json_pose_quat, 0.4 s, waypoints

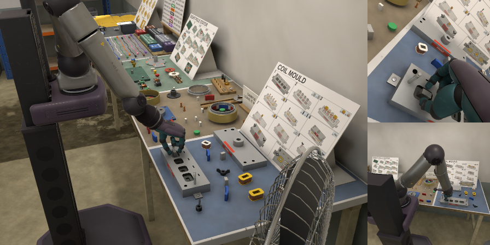R 330 -304 45, 3 0 -100, 100 -3 3, 9, tips 15 31 123, 15 66 125, 7 43 66, -10 40 60, -22 39 55. Base. Camera 46 -1335 706, 26 85 -46, 95 -32 -4
{"arm": {"position": [0.330, -0.304, 0.045], "rotation": [0.010, 0.716, 0.698, 0.010], "gripper": 0.009, "thumb": [0.015, 0.031, 0.123], "index": [0.015, 0.066, 0.125], "middle": [0.007, 0.043, 0.066], "ring": [-0.010, 0.040, 0.060], "little": [-0.022, 0.039, 0.055]}, "base": [0.000, 0.000, 0.000]}

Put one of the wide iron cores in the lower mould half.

{"arm": {"position": [0.329, -0.304, 0.051], "rotation": [0.012, 0.717, 0.697, 0.008], "gripper": 0.014, "thumb": [0.015, 0.026, 0.124], "index": [0.015, 0.065, 0.125], "middle": [0.006, 0.043, 0.074], "ring": [-0.010, 0.040, 0.066], "little": [-0.021, 0.039, 0.060]}}
